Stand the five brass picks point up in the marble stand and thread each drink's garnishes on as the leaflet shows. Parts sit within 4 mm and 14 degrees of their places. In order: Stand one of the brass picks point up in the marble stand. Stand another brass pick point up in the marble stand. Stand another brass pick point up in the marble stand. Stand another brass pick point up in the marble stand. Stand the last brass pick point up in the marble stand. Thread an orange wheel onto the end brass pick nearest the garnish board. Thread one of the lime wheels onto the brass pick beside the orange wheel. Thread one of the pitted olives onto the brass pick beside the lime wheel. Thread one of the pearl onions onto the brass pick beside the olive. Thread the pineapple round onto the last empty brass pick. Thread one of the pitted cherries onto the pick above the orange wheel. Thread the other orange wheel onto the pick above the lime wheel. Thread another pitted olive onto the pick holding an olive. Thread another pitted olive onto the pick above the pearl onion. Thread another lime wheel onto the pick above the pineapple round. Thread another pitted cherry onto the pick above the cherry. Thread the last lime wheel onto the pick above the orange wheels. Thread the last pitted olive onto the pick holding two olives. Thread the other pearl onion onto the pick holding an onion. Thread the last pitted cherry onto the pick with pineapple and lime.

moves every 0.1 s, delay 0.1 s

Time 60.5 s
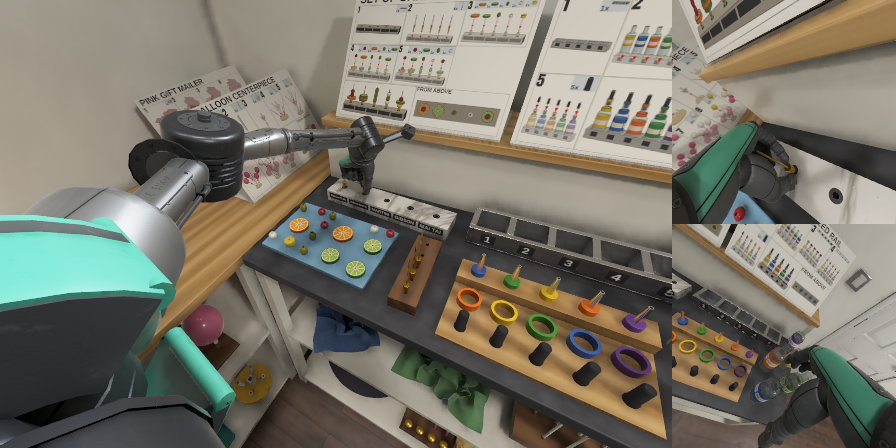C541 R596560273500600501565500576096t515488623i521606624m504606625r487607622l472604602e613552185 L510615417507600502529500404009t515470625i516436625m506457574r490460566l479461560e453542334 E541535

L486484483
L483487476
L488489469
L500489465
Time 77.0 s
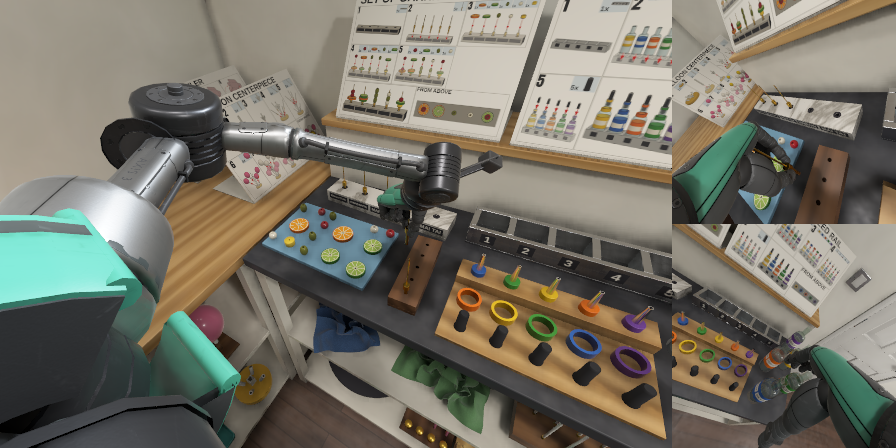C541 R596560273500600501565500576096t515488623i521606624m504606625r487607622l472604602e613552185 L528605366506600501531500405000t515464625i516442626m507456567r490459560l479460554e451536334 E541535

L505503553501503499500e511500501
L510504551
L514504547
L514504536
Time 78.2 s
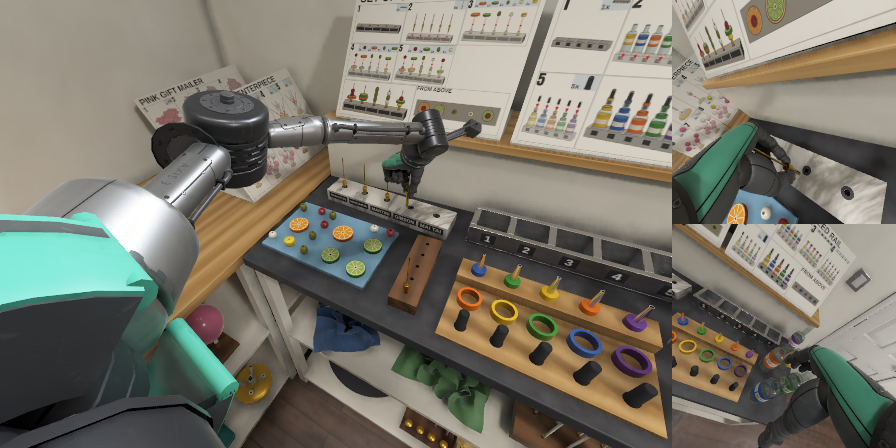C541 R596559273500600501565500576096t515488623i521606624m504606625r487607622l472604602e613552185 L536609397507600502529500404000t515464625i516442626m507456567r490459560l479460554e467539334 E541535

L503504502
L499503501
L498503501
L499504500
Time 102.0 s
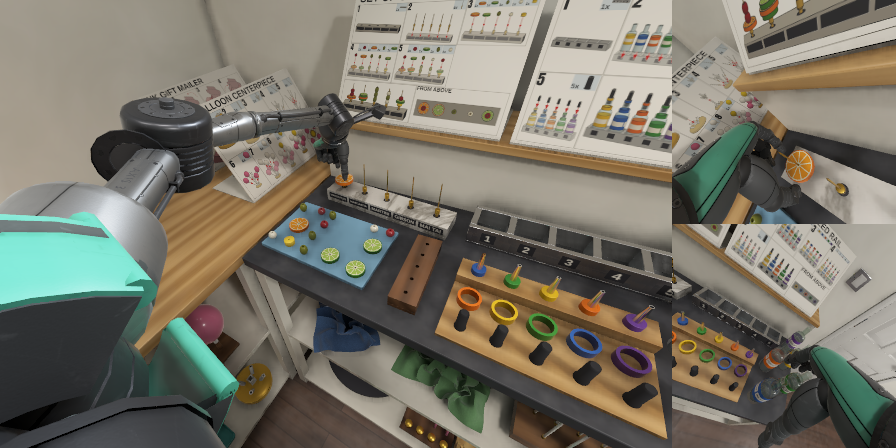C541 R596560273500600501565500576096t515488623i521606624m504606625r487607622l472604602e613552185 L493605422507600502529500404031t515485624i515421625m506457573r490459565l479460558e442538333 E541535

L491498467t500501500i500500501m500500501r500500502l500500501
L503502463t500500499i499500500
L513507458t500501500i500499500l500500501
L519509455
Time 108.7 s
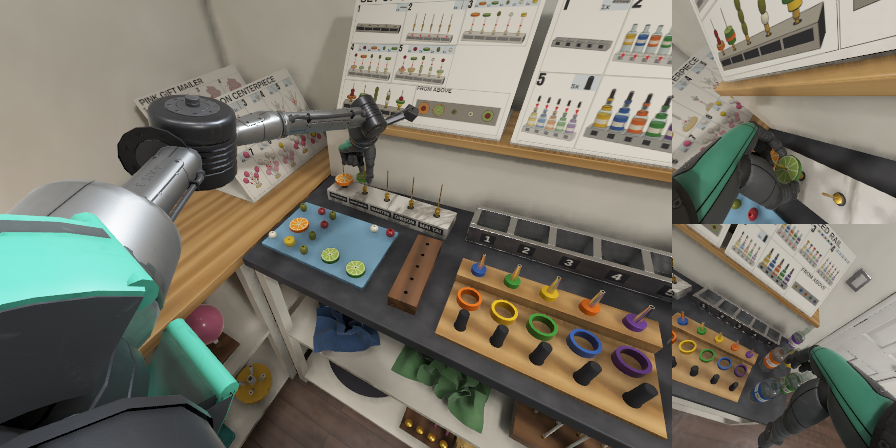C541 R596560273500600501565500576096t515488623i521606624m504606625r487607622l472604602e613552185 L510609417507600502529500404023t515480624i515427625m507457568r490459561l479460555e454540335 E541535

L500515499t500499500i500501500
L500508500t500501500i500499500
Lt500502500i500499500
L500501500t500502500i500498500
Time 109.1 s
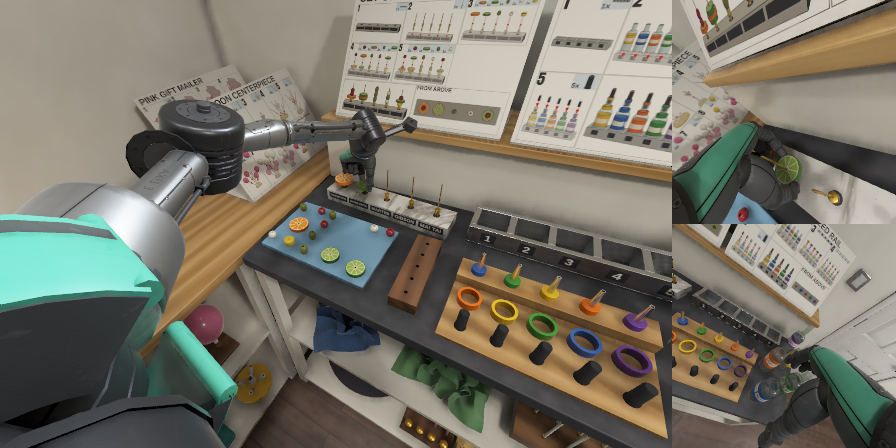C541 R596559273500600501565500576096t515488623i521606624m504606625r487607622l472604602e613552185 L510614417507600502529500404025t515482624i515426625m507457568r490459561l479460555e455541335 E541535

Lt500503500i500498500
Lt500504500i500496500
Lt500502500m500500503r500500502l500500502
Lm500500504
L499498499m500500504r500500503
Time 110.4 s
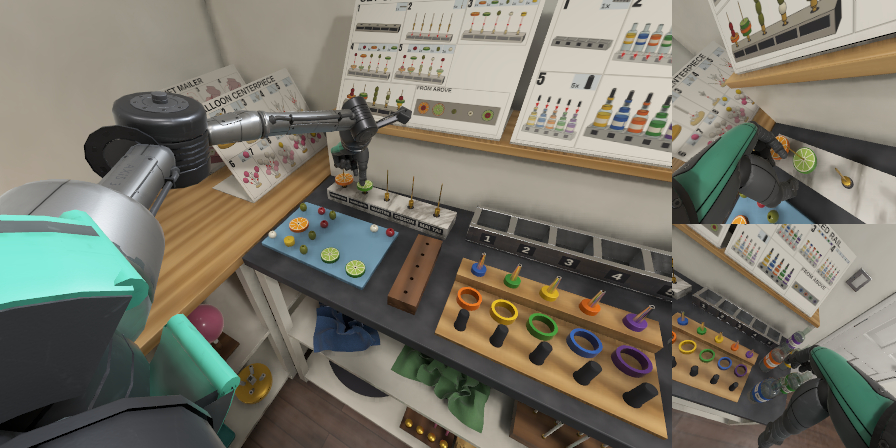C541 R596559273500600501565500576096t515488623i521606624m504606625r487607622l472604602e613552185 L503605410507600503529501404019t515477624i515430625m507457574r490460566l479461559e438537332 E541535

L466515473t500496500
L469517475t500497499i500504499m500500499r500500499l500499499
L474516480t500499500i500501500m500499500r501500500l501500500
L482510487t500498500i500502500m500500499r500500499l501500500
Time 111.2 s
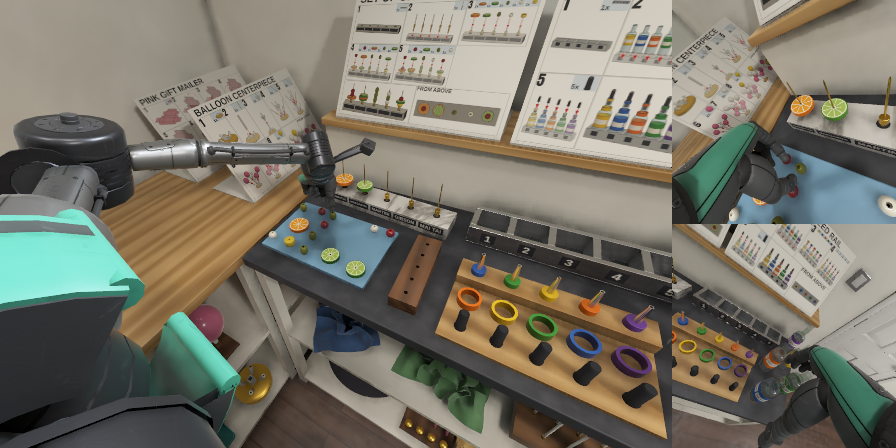C541 R596560273500600501565500576096t515488623i521606624m504606625r487607622l472604602e613552185 L486613396507600502529500404011t515472624i515434625m506456574r490460566l479461560e422538326 E541535

L500500500m500500501
L501506503
L502514505
L502519505
L501520503
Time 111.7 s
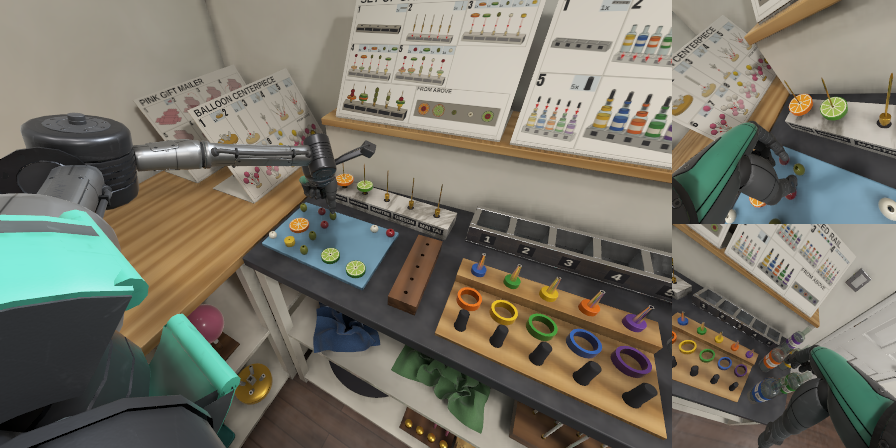C541 R596560273500600501565500576096t515488623i521606624m504606625r487607622l472604602e613552185 L487617398507600502529500404012t515472624i515434625m506457574r490460566l479461560e424539327 E541535

L501517502
L500512501t500498500i500501500
L500507500t500495500i500504500
L500504499
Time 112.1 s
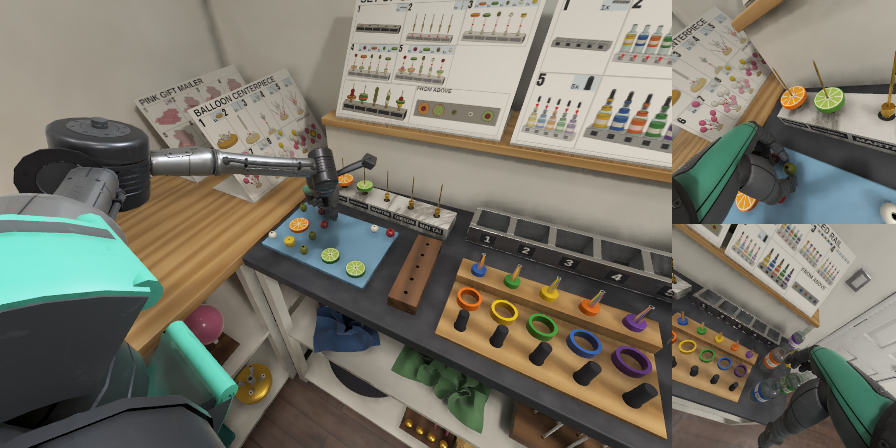C541 R596560273500600501565500576096t515488623i521606624m504606625r487607622l472604602e613552185 L487623398507600502529500404011t515471624i516435625m506457574r490460566l479461560e426541328 E541535

Lt500496500i500504500
Lt500499500
Lt500497499i500504499m500500499r500500499l500500499
Lm500500497r500500497l500500498
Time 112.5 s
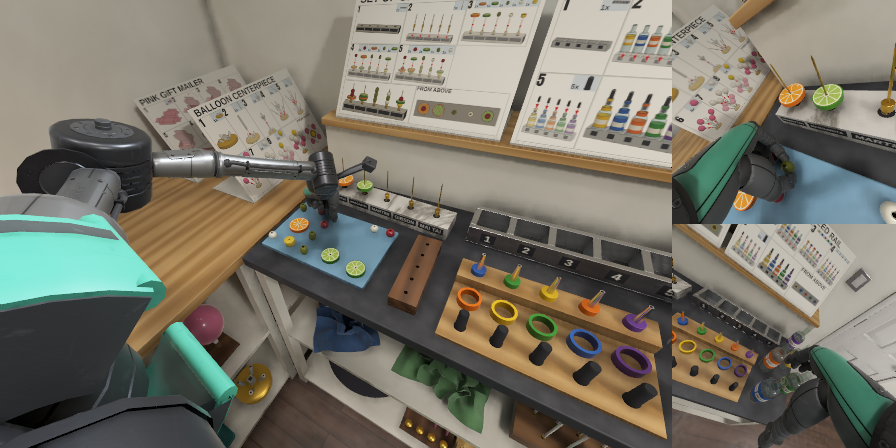C541 R596560273500600501565500576096t515488623i521606624m504606625r487607622l472604602e613552185 L487624398507600502529500404006t515468624i516438626m506457574r490460566l479461560e426541328 E541535

Lt500495499i500504499l501500497
Lm500500497r500500497
L500499500m500500497r500499498l500499498
L500491500m500500497r500499498
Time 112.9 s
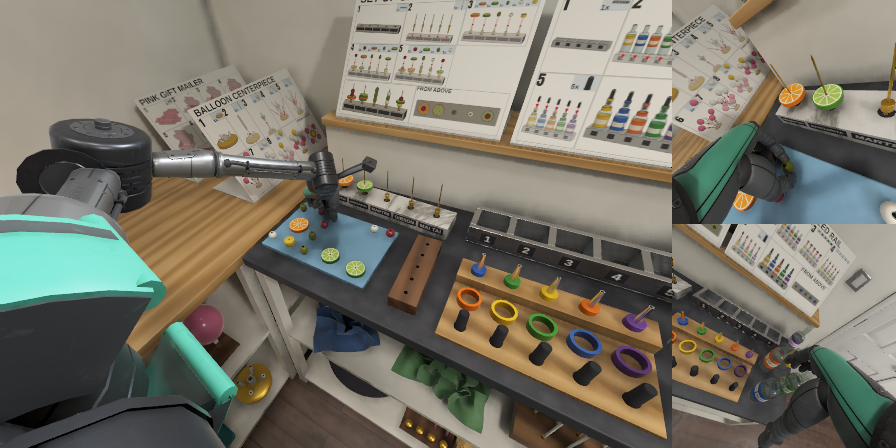C541 R596560273500600501565500576096t515488623i521606624m504606625r487607622l472604602e613552185 L487624398507600502529500404005t515468624i515439625m506456571r490460563l479461557e426541328 E541535

L501481500l500499499
L506470500
L513463500e503489502
L525461501
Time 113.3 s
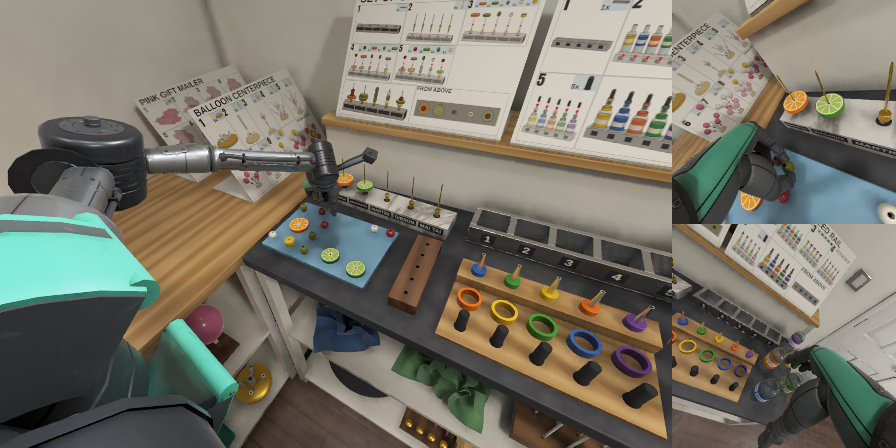C541 R596560273500600501565500576096t515488623i521606624m504606625r487607622l472604602e613552185 L489615398507600502529500404005t515467624i515438625m506456569r490459561l479460555e425538328 E541535

L535462502
L541464502
L542466503
L543471506
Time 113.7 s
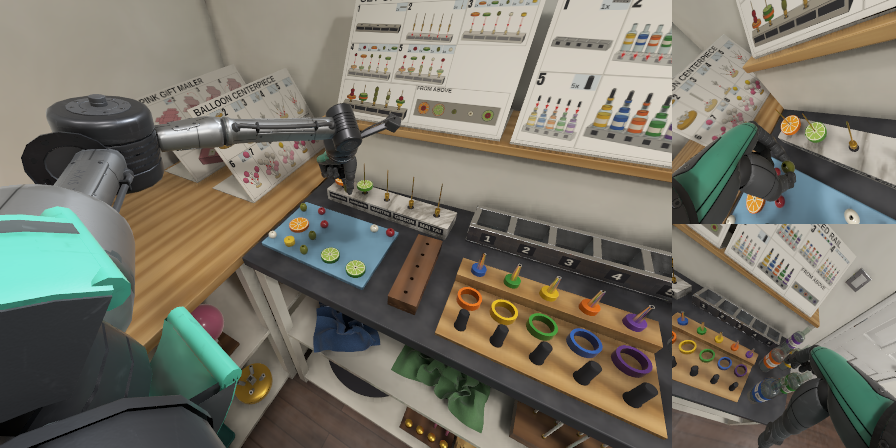C541 R596559273500600501565500576096t515488623i521606624m504606625r487607622l472604602e613552185 L503600399507600502529500404005t515467624i515438625m506456569r490459561l479460555e436534331 E541535

L543477509
L537485509e538492506
L527492507
L514496505
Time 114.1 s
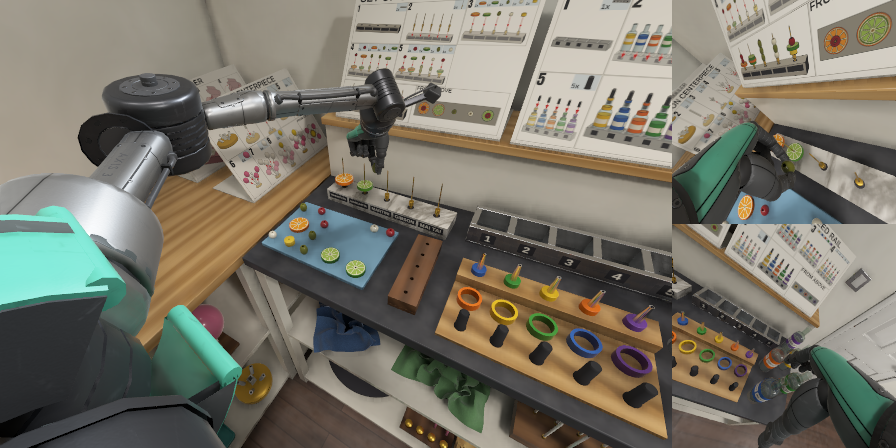C541 R596559273500600501565500576096t515488623i521606624m504606625r487607622l472604602e613552185 L519592403506600502529500404005t515467624i515438625m506456569r490459561l479460555e450531334 E541535

hold
L499500500
hold
hold
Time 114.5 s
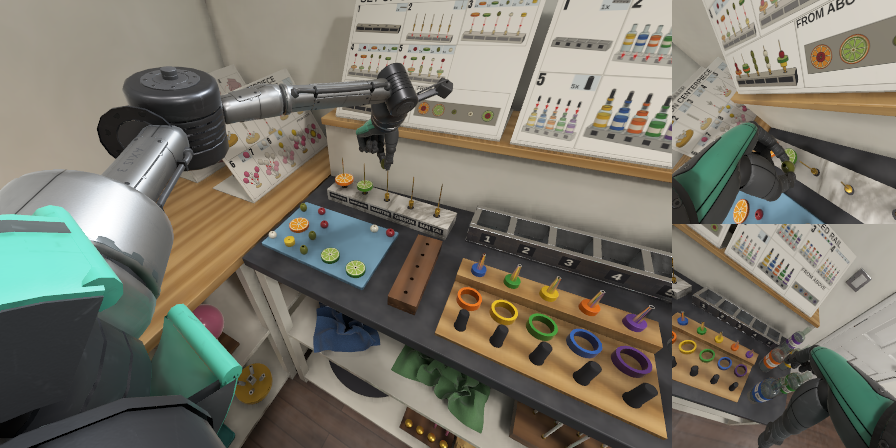C541 R596559273500600501565500576096t515488623i521606624m504606625r487607622l472604602e613552185 L521591403507600502529500404005t515467624i515438625m506456569r490459561l479460555e452531334 E541535

hold
L504501506
L507502511
L507504510
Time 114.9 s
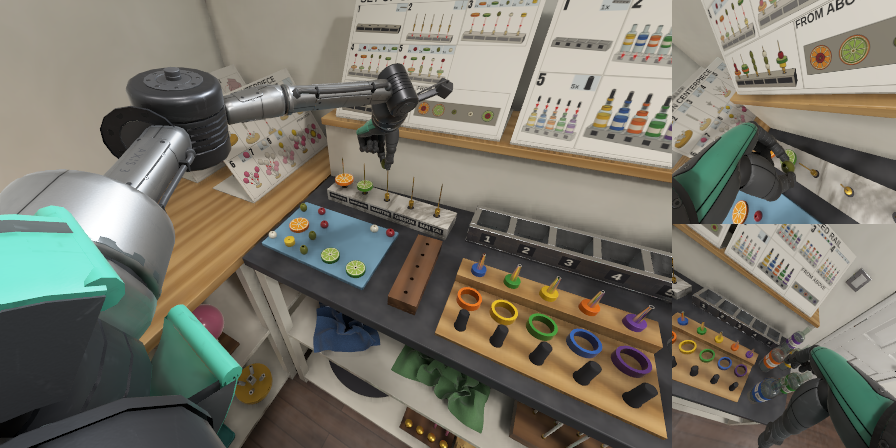C541 R596559273500600501565500576096t515488623i521606624m504606625r487607622l472604602e613552185 L523592406507600502529500404005t515467624i515438625m506456569r490459561l479460555e455532335 E541535

L504504506
L501505502
L500505500
L499508500
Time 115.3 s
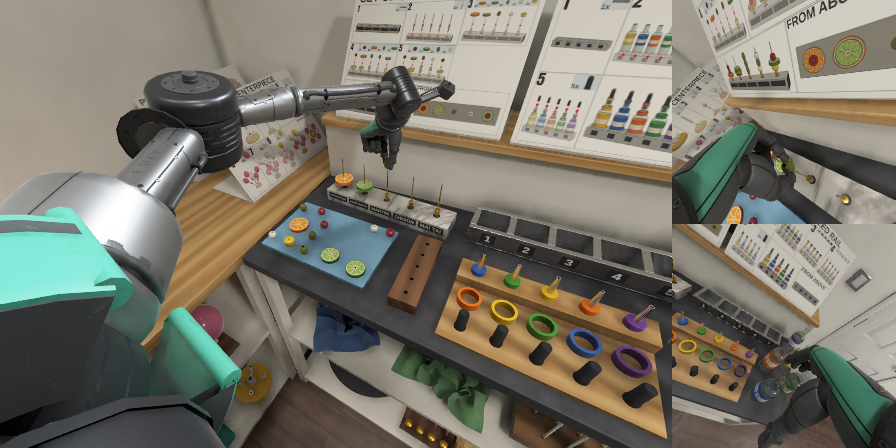C541 R596559273500600501565500576096t515488623i521606624m504606625r487607622l472604602e613552185 L524594407507600502529500404005t515467624i515438625m506456569r490459561l479460555e457533335 E541535

L500510500
L500516500
L500520500
L499525500
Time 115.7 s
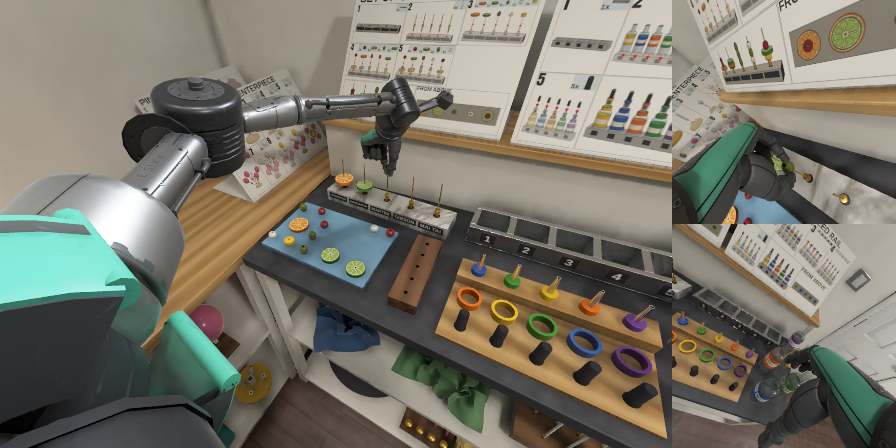C541 R596560273500600501565500576096t515488623i521606624m504606625r487607622l472604602e613552185 L523600407507600502529500404005t515467624i515438625m506456569r490459561l479460555e457536335 E541535

L500525500
L500524500
L500520500t501497499e505505500
L500514500t500499500i500501500
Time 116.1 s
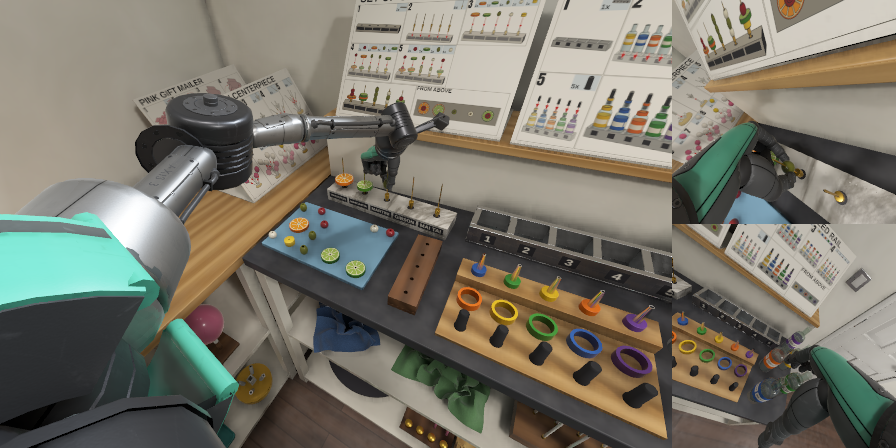C541 R596559273500600501565500576096t515488623i521606624m504606625r487607622l472604602e613552185 L523610407507600502529500404005t515467624i515438625m506456569r490459561l479460555e459539335 E541535

L500509500t500501500i500499500
Lt500501500i500499500
Lt500502500i500498500
Lt500502500i500497500
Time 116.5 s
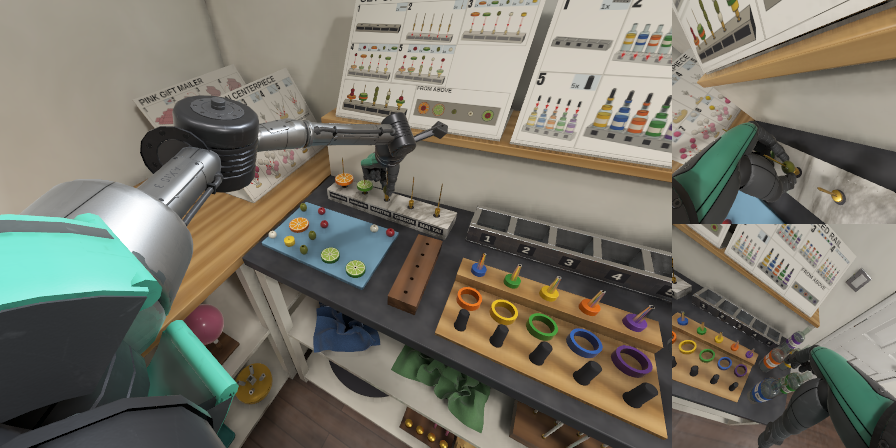C541 R596559273500600501565500576096t515488623i521606624m504606625r487607622l472604602e613552185 L523613407507600502529500404008t515469624i515437626m506456569r490459561l479460555e460540335 E541535

L500500499t500503500i500497500
Lm500500502r500500502l500500501
L500498500m500501503l500501502
L499490500m500501503l500501503
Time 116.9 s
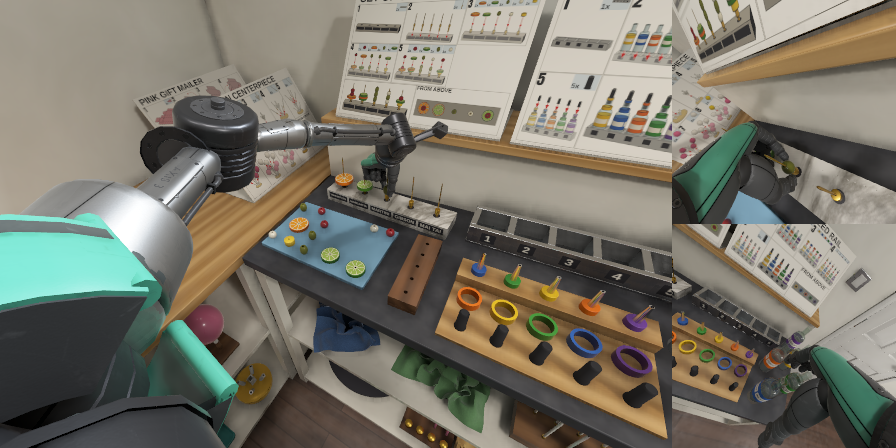C541 R596559273500600501565500576096t515488623i521606624m504606625r487607622l472604602e613552185 L523613407507600502529500404012t514472624i516434626m506457570r490459563l479460556e460540335 E541535

L498481498m500500502r500500502
L492479491m500500502
L486483484r500500502l500500501
L480492475m500499502
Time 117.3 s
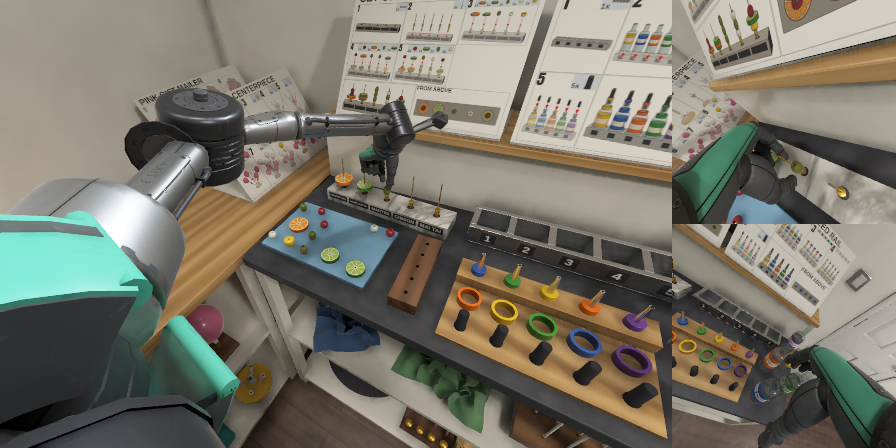C541 R596559273500600501565500576096t515488623i521606624m504606625r487607622l472604602e613552185 L520605404507600502529500404012t514472624i516434626m506457573r490459565l478461559e453537335 E541535

L478499467
L481512460r500501501e468499495
L487521458e476501495
L492522464
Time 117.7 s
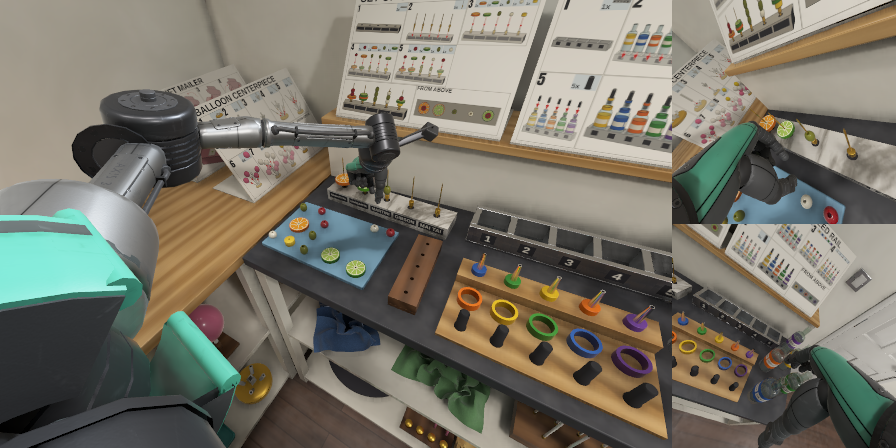C541 R596559273500600501565500576096t515488623i521606624m504606625r487607622l472604602e613552185 L513609389507600503529501404012t514472624i516434626m506456574r490460566l478461559e440536333 E541535

L495516474
L498509487
hold
L500500500
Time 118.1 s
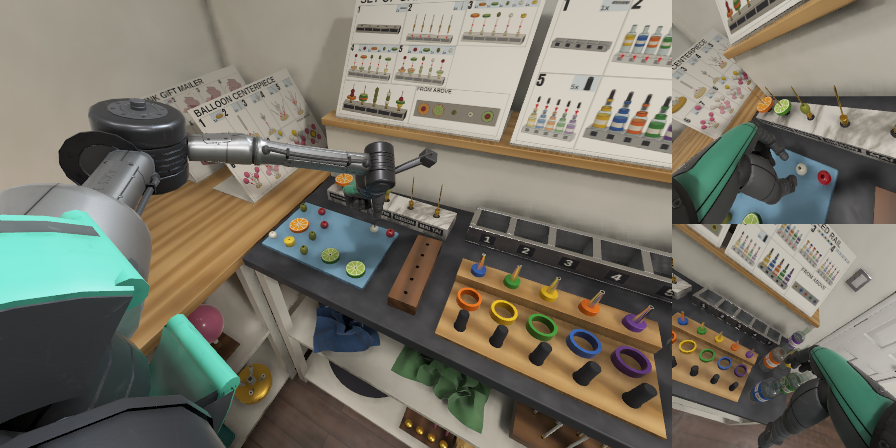C541 R596560273500600501565500576096t515488623i521606624m504606625r487607622l472604602e613552185 L512614382507600502529500404012t514472624i516434626m506456574r490460566l478461559e438538332 E541535

hold
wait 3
L499499500
hold
hold
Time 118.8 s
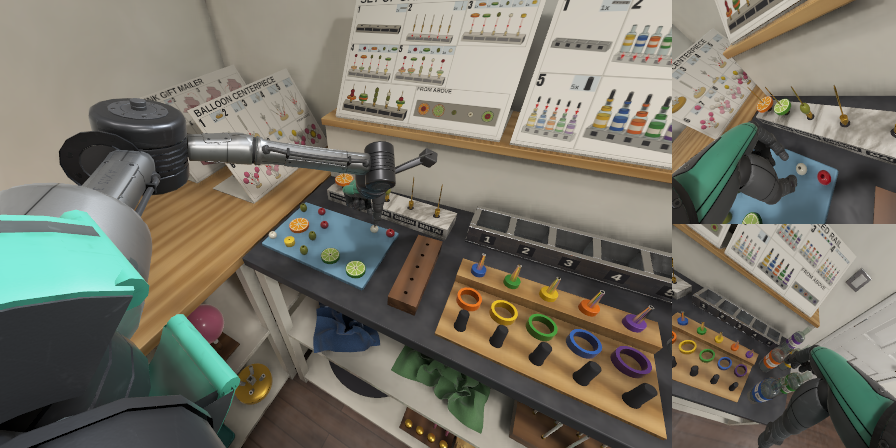C541 R596560273500600501565500576096t515488623i521606624m504606625r487607622l472604602e613552185 L512613382507600502529500404012t514472624i516434626m506456574r490460566l478461559e438538332 E541535

L500500500
hold
L501505501
L502513504
L503519505
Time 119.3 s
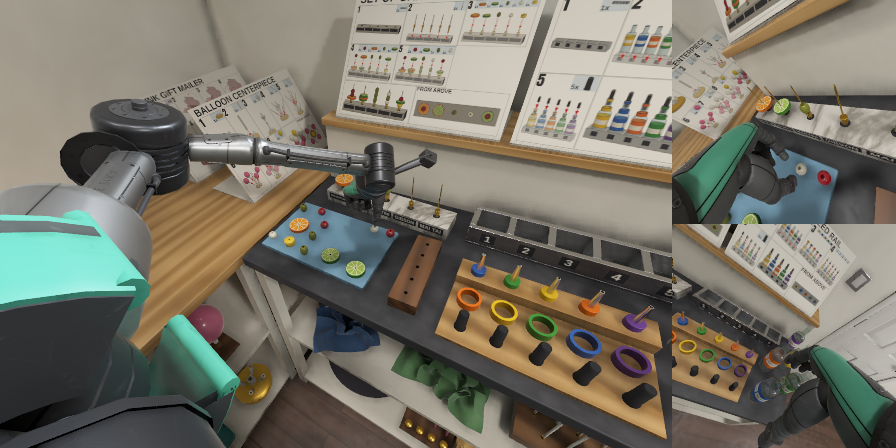C541 R596560273500600501565500576096t515488623i521606624m504606625r487607622l472604602e613552185 L512616383507600502529500404012t514472624i516434626m506456574r490460566l478461559e439539333 E541535

L503520504
L501518502
L500514501
L500509500t501495500i500505500
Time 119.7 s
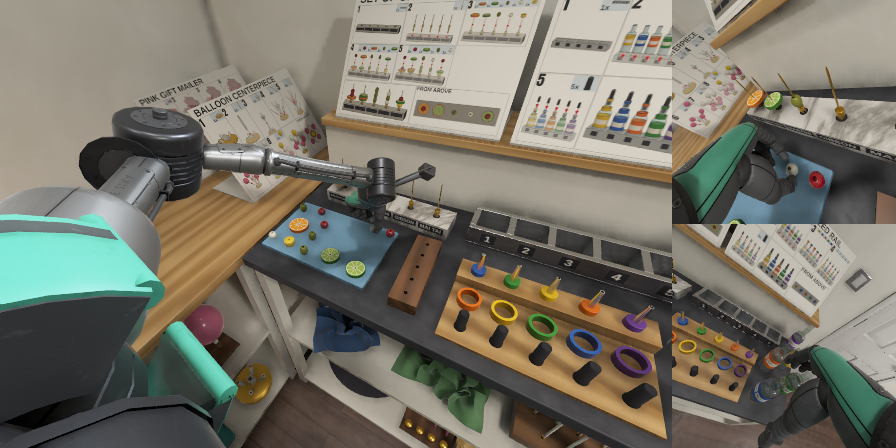C541 R596560273500600501565500576096t515488623i521606624m504606625r487607622l472604602e613552185 L513623384507600502529500404012t514472624i516434626m506456574r490460566l478461559e442541333 E541535

L500505499
L500503499t500495500i500506500
L500501500t500499500i500502500
Lt500496499i500505498m500500498r500499499l501500499
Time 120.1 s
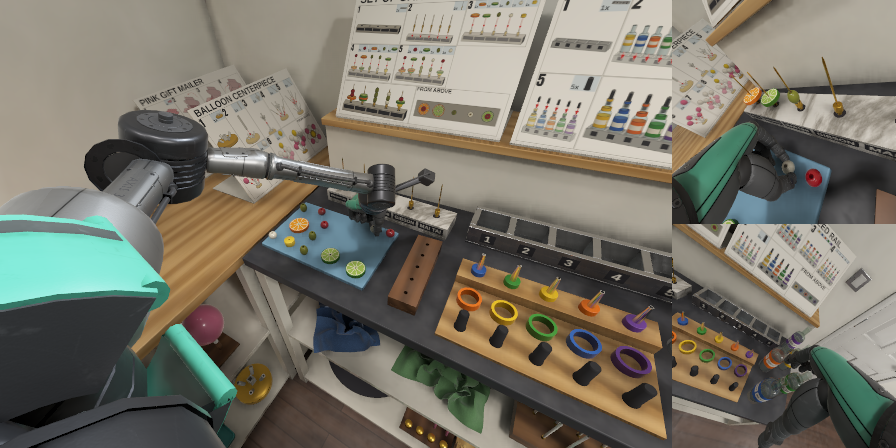C541 R596560273500600501565500576096t515488623i521606624m504606625r487607622l472604602e613552185 L513625384507600502529500404007t515469625i515438626m506456574r490460566l478461559e442542333 E541535

Li501505498m500500497r500500497l501500498
Lt501494499i501506499m500500497l501500497
Lm500500497r500500497
Lm500500497l500499498
